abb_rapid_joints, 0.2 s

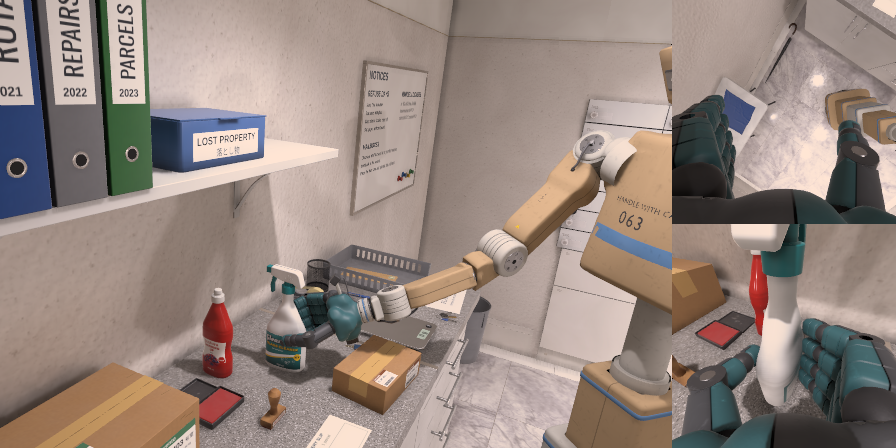R joints 37 7 40 120 22 -13, 817 -313 972, 88 -29 -36, -31 -95 0, 55, tips 0 -44 179, 43 36 184, 14 36 184, -14 36 184, -43 36 184. L joints 27 124 78 -64 108 -107, 349 600 1575, 23 9 -97, -19 -97 -14, 156, tips 0 97 180, 43 -93 183, 14 -93 183, -14 -93 183, -43 -93 183. Torso joints 702. Camera 1085 723 1588, -31 -90 -29, -95 31 8
T_ROB_R: MoveAbsJ [37.2,6.7,39.6,119.6,22.1,-13.2], vmax, fine, tool0;
T_ROB_R: g_MoveTo 54.6;
T_ROB_R: Set_thumb [0.0,-44.5,179.4];
T_ROB_R: Set_index [42.7,35.9,183.9];
T_ROB_R: Set_middle [14.2,36.0,183.9];
T_ROB_R: Set_ring [-14.2,35.9,183.9];
T_ROB_R: Set_little [-42.7,35.9,183.9];
T_ROB_L: MoveAbsJ [26.7,124.4,78.3,-64.1,107.9,-106.7], vmax, fine, tool0;
T_ROB_L: g_MoveTo 156.4;
T_ROB_L: Set_thumb [0.0,96.6,180.2];
T_ROB_L: Set_index [42.7,-93.4,183.4];
T_ROB_L: Set_middle [14.2,-93.4,183.4];
T_ROB_L: Set_ring [-14.2,-93.4,183.4];
T_ROB_L: Set_little [-42.7,-93.4,183.4];
Set_torso [702.0];

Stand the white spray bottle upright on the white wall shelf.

T_ROB_R: MoveAbsJ [34.1,6.6,50.5,132.4,26.2,-28.1], vmax, fine, tool0;
T_ROB_R: g_MoveTo 37.1;
T_ROB_R: Set_thumb [0.0,-14.0,171.3];
T_ROB_R: Set_index [42.7,20.8,180.7];
T_ROB_R: Set_middle [14.2,20.9,180.7];
T_ROB_R: Set_ring [-14.2,20.6,179.7];
T_ROB_R: Set_little [-42.7,20.7,180.7];
T_ROB_L: MoveAbsJ [27.8,123.8,78.4,-64.9,108.7,-106.5], vmax, fine, tool0;
